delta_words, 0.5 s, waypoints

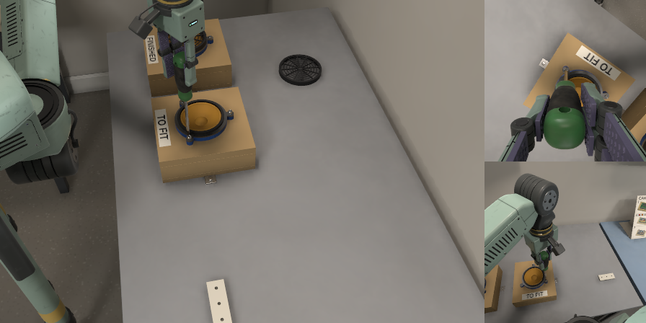R -106 607 720, 0 100 0, -70 0 71, 31. Base. Camera 873, 0 77 64, 100 0 0

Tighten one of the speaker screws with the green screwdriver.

R down 1 away 2 ccw 67 close 13 B500500500
